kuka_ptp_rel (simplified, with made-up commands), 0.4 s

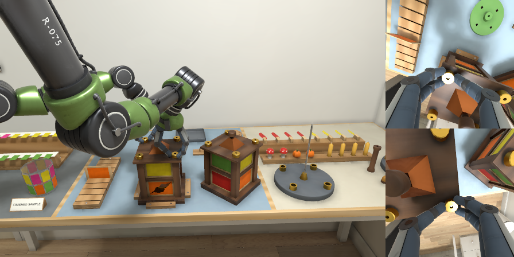R joints -11 11 84 34 -110 71, 495 -92 190, 4 -6 -100, 61 -79 7, 13, tips 0 -15 143, 12 16 145, -12 16 145. L joints -17 4 94 11 -63 161, 513 67 190, -6 4 -100, 82 -57 -7, 13, tips 0 15 143, 12 -16 146, -12 -16 145. Torso joints 843. Base. Camera -35 -636 624, 69 59 -42, 64 -77 -4

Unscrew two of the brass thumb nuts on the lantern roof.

R: PTP_REL {A1 0.48, A2 -0.18, A3 0.58, A4 1.29, A5 0.89, A6 3.05}
R: GRIP(20.2)
R: SET_thumb({thumb_x 0.0, thumb_y -26.8, thumb_z 12.5})
R: SET_index({index_x 0.0, index_y 24.1, index_z 9.5})
R: SET_middle({middle_x 0.0, middle_y 24.2, middle_z 9.5})
L: PTP_REL {A1 0.66, A2 -0.72, A3 1.09, A4 2.75, A5 0.08, A6 -4.34}
L: GRIP(20.2)
L: SET_thumb({thumb_x 0.0, thumb_y 27.6, thumb_z 12.5})
L: SET_index({index_x 0.0, index_y -25.3, index_z 9.6})
L: SET_middle({middle_x 0.0, middle_y -24.2, middle_z 9.5})
